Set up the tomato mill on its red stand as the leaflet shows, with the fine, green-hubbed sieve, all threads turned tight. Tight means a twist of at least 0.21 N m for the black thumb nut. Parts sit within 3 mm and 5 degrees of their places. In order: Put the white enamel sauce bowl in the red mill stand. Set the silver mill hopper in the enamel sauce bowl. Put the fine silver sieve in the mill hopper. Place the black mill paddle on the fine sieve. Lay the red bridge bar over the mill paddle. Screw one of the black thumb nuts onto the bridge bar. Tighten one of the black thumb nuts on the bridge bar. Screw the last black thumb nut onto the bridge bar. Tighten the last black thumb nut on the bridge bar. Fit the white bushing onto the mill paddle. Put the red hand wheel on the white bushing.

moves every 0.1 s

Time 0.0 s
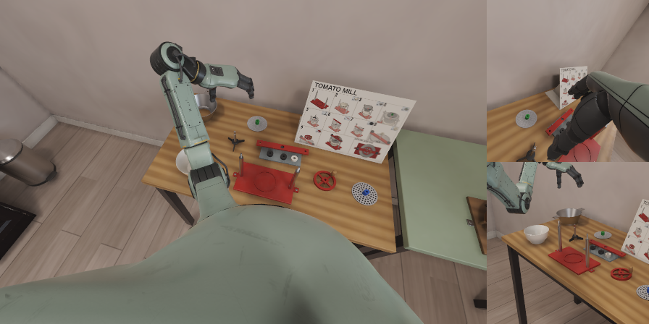C559 R489634403516596524596479516115t519487648i527625649m505626650r484626645e476637315

hold
R498504496500497500500t500503501i500496501m500496500r500496500
R495510491501493499500t500507501i500493501m500493500r500493500
R492515487502488498500t500510501i500490501m500490500r500490500
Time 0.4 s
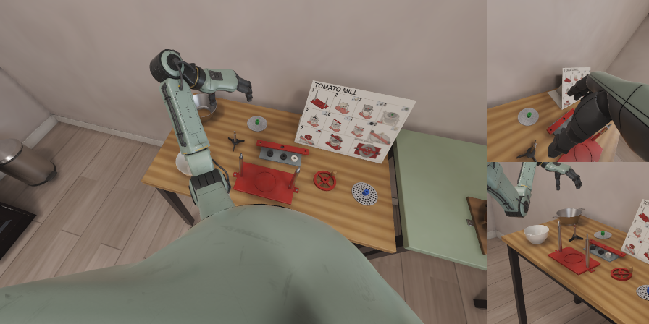C559 R488636401516595526595479521112t520490648i527621650m505622650r484622645e476640312

R491518485502485498500t500511500i500490500m500489500r500490500
R492519484502483497500t500510500i500490500m500489500r500489500
R492519484502482497500t500511500i500490500m500489500r500489500
R492518485502483498500t500511500i500490500m500489500r500489500
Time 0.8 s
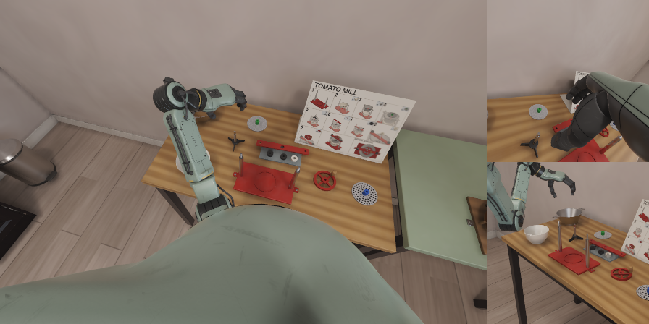C559 R483645394511594533584473547081t520506649i527606650m505607650r484607645e480652297

R493516486503483498500t500511500i500490500m500489500r500489500
R493515487503483498500t500511500i500490500m500489500r500489500
R493515487502483498500t500510500i500490500m500489500r500489500
R494515488502483498500t500510500i500490500m500490500r500490500
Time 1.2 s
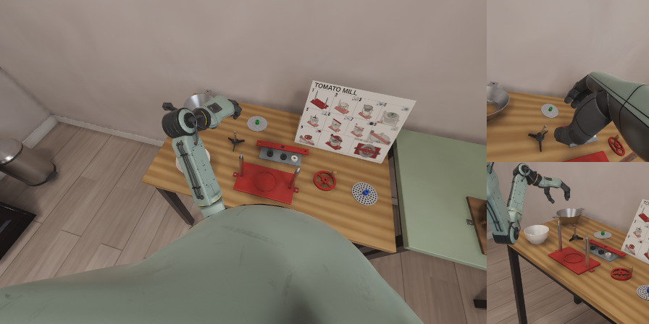C559 R480651389505592538568469567055t520519649i527593650m505593650r484593645e486660283

R495515488503483498500t500508500i500495500m500495500r500495500
R494515488503482498500t500502500i500496500m500496500r500496500
R494514489502482498500t500498500m500499500
R494513489502483498500t500502499i500496499m500498499r500499500
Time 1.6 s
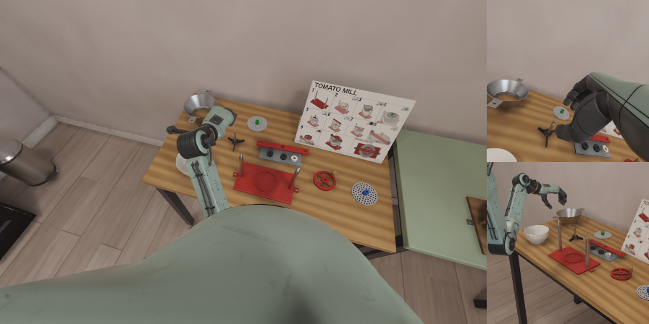C559 R477658384498591542546464581046t520522649i527588650m505588650r484588645e493666269

R495514489503483498500t500501500i500499500m500499500
R495514489503483498500t500503500i500498500
R495513489502483498500t500505499i500497499m500499500
R495513490502482498500t500501500i500501500m500501500
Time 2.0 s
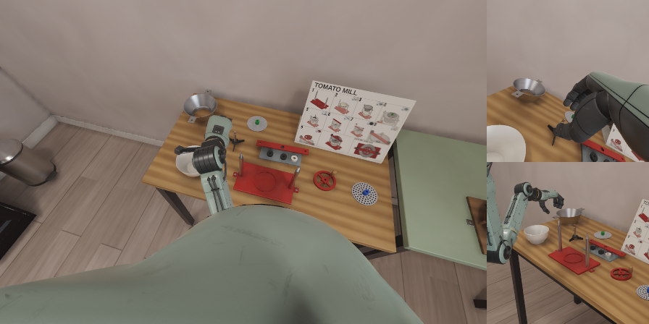C559 R474663379491590543525460588041t520525648i527585650m505587650r484588645e499668256

R495513491502482498500i500502500m500501500
R495512490502483498500m500501500
R495512490503483498500
R495512491503483498500
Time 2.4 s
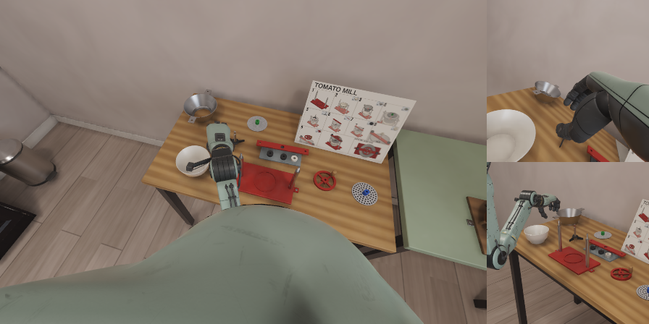C559 R471669374482589543495456590043t519525649i527587650m505588650r484588645e502669248

R496512492502483498500
R496512492502482498500
R495512492502482498500
R495512492502483498500
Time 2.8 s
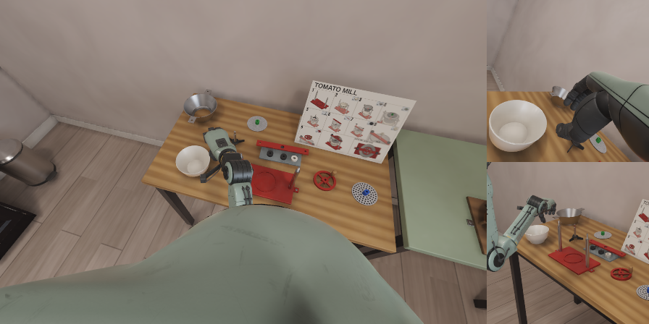C559 R468674371474588540470453583043t519525649i527587650m505588650r484588645e502669244

R496511493502483498500
R496511493502482498500
R495512493502482497500
R495512493501483497500
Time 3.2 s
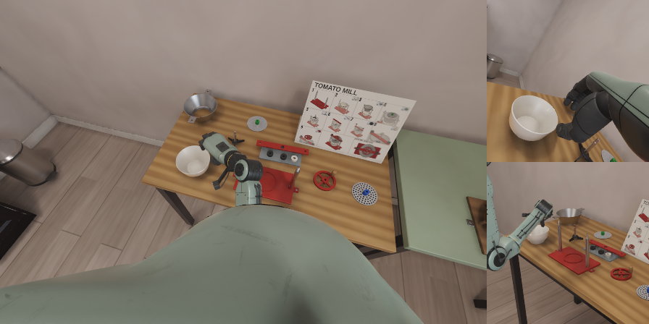C559 R466680367467588535447453570043t519525649i527587650m505588650r484588645e502669246

R495512493501483498500
R493518489502485498500
R488528484501488498500
R487531485500491499500
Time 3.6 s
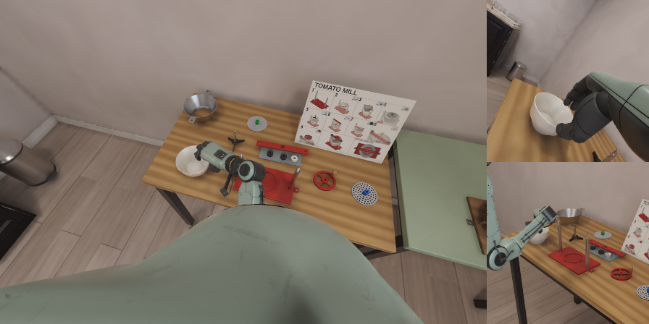C559 R461689361463588529432453556043t519525649i527587650m505588650r484588645e502669248

R491525492500493499500
R496516497500496499500
R498506500500498500500
R500501500
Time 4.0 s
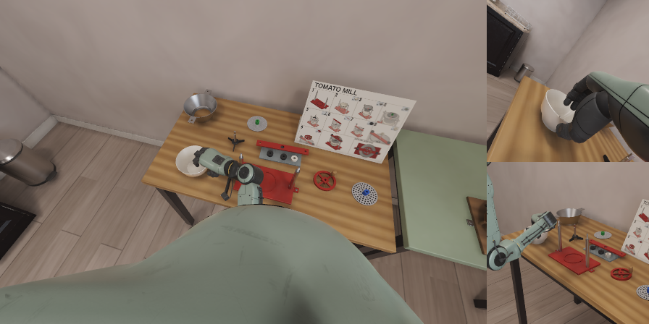C559 R459695360462588528428453552043t519525649i527587650m505588650r484588645e502669247

hold
hold
R499504501t500504500i500496500m500497500r500496500
R497511502t500505500i500495500m500495500r500495500
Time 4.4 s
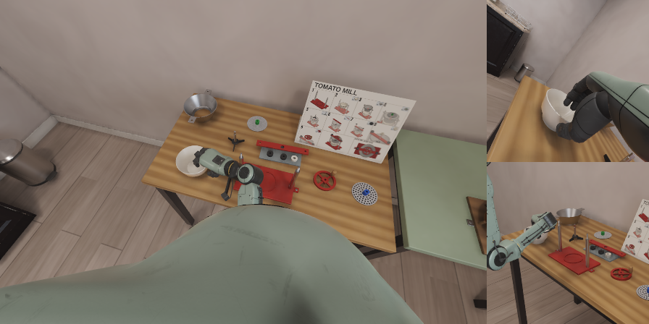C559 R459697360462588528428453552039t520527649i527585650m505586650r484586645e502669248

R496516503t500505500i500495500r500495500
R495518503t500504500i500495500m500495500r500495500
R496517502t500504500i500495500m500495500r500495500
R497515502i500495500r500495500
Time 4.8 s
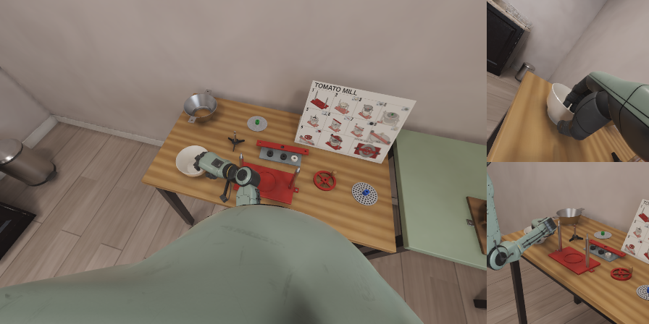C559 R457704361462588527428453552028t520532649i527579650m505580650r484580645e502669248

R498510502t500504500i500495500m500495500r500495500
R499504500t500504500i500495500m500495500r500495500
Rt500504500i500495500r500495500
Rt500504500i500495500m500495500r500495500
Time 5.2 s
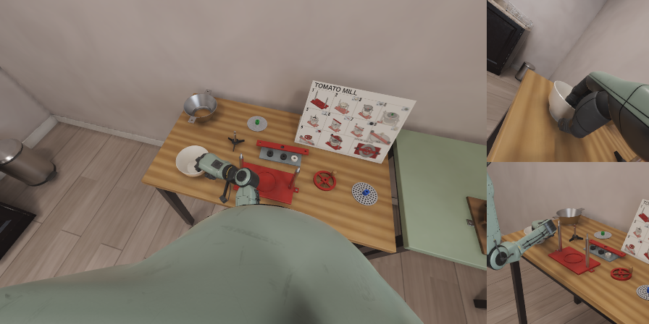C559 R457706362462588528428453552018t520537649i527573650m505574650r484573646e502668249

Rt500504500i500494500m500495500r500495500
Rt500504500i500497500m500495500r500495500
Rt499504500i500500499m500495500r500495500
Rt499504500m500495500r500494500
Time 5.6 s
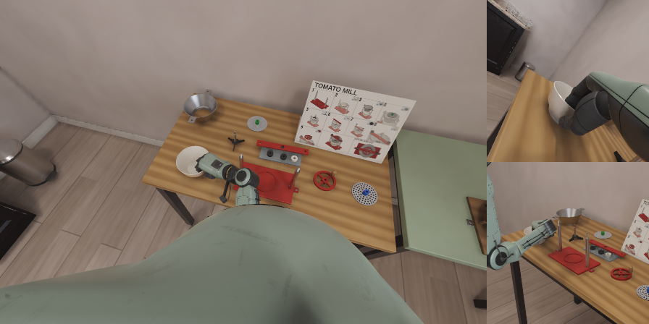C559 R457706362462588528428453552008t520542649i527570650m505568650r484568646e502668248

Rt500505500m500495500r500500499
Rt500505500m500495500r500501499
Rt500505500i500502501m500496500
Rt500504499i500499500m500499500
Rt501509496i500495498m500498498r500499500
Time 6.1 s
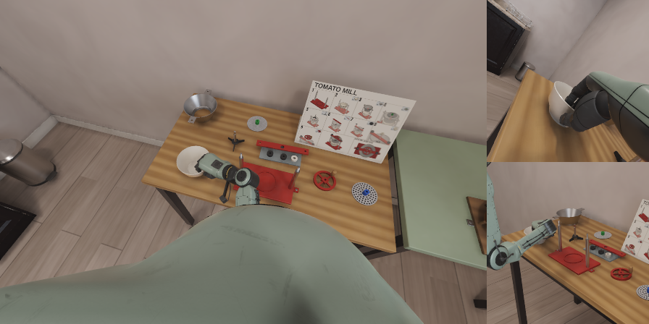C559 R457706362462588528428453552003t520546649i527572650m505564650r484569645e502668248

Rt501511496i500494498
R500494500501500501500t501512496i500494498m500495497
R500485500501500502500t501513496i500494499m500494498r500498499
R501477500502500503500t501515494i500492497m501493497r500497499
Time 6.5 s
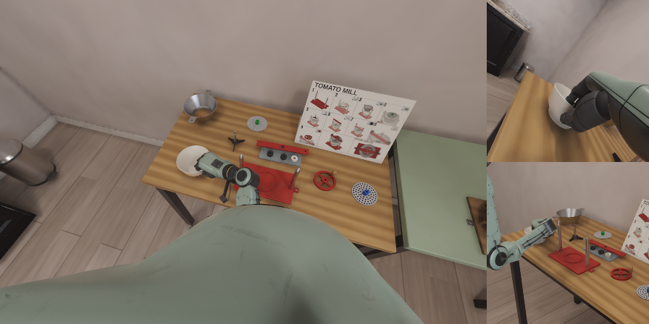C559 R457703362461588528429452551000t520548648i527570649m505564650r484568645e502668248

R501471500503500504500i499490497
R501472500503500504500
R501476499502500503500t500516494i499489496
R500484499501500502500t500518493i500487495m500493496r501497499
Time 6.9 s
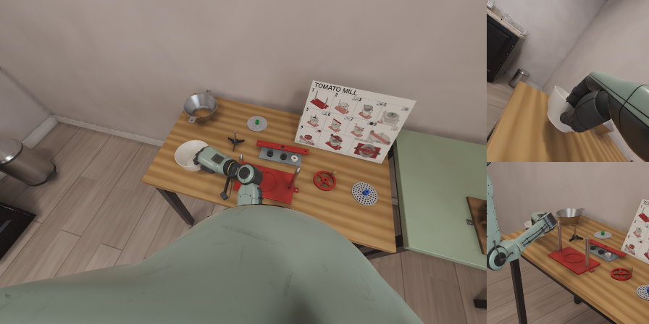C559 R457691362457585531432447550000t521549647i526570650m506563650r484567645e502669247

Rt500521492i500486495
Rt500522491m500492496
hold
Ri500485494
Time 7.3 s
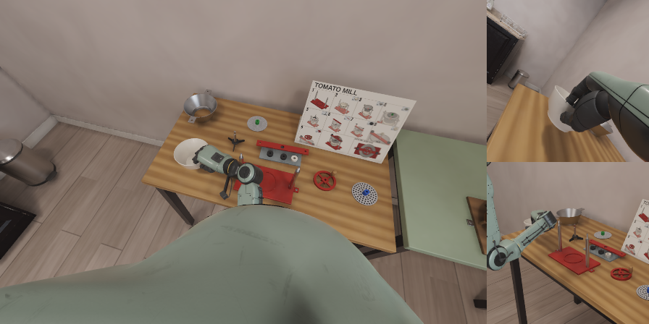C559 R457690362456584532432446550000t521550648i527570650m505562649r484566645e502669247

R500493500501503501500
R501483500501507500500
R502476499501512500500
R503473498502516500500
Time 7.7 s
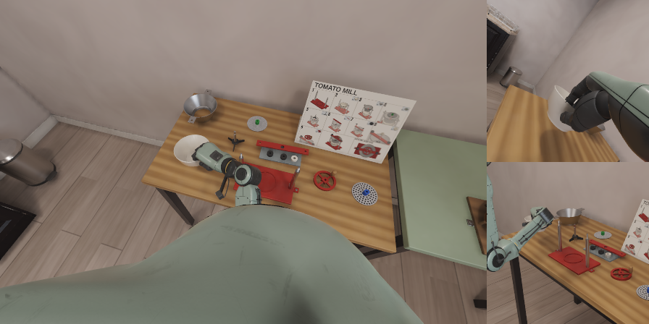C559 R458684362460584536438446556000t521549648i527569649m505562650r484567645e502668243

R504473499502517499500
R505475500502518499500
R507478501502518500500
R510479501502517500500
